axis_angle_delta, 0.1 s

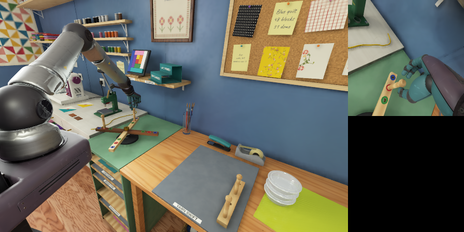R 752 94 930, 2 0 -100, 100 5 2, 30, tips 14 25 124, 23 69 125, 6 69 125, -10 41 65, -22 40 58. Base. Camera -187 -437 1328, 89 22 -40, 25 -97 2

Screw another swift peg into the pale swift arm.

position: -2.3 -2.6 2.9; rotation: 0.01 0.61 -0.79 2.5; gripper: 3.1; thumb: 0.1 -0.1 0.0; index: 0.0 0.1 0.0; middle: 0.0 0.1 0.0; ring: 0.0 -0.1 0.0; little: 0.0 0.0 0.0
base: 0.0 0.0 0.0
